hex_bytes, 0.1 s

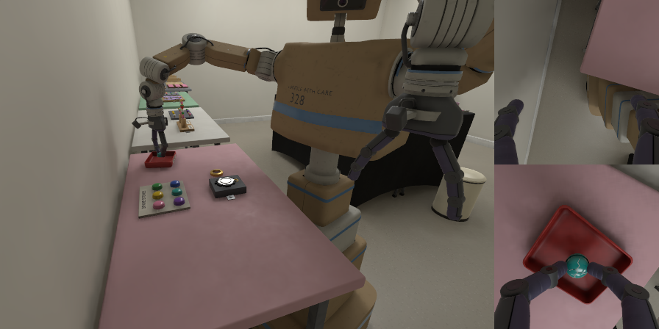R -336 354 905, 0 100 0, -66 0 75, 22, tips 0 -19 146, 0 20 146. L 242 191 340, 0 100 0, -63 0 78, 126, tips 0 75 146, 0 -74 147. Base. Camera 397, 1 41 91, 100 -1 0

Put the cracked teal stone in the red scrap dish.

8057FE84A800800800F0A800800800800800800800800800800800800000800800800800800800800800800
